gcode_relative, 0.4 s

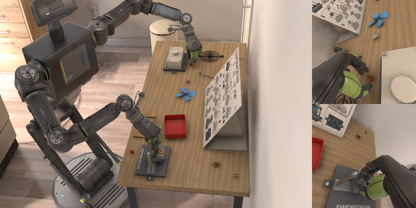R 557 -39 954, 0 0 -100, 99 15 0, 11, tips 14 34 124, 24 60 125, 5 60 125, -10 40 59, -21 40 54. L 316 627 901, -1 0 -100, -85 52 0, 28, tips 15 -25 124, 23 -68 125, 6 -68 125, -10 -40 66, -22 -39 60. Base. Camera 1350 -927 2193, -49 58 -65, 80 60 -7

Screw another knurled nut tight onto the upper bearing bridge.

T1 G91 G1 X0.8 Y0.2 Z-0.8 A0.0 B-0.2 C-4.0 S15.9
T1 M100 (thumb) -1.4 -19.2 5.6
T1 M100 (index) 2.2 11.9 2.9
T1 M100 (middle) -0.7 9.4 3.5
T1 M100 (ring) 0.1 -0.1 1.7
T1 M100 (little) -0.5 0.6 0.0
T2 G91 G1 X0.1 Y0.3 Z-0.3 A0.0 B0.0 C0.0 S28.0
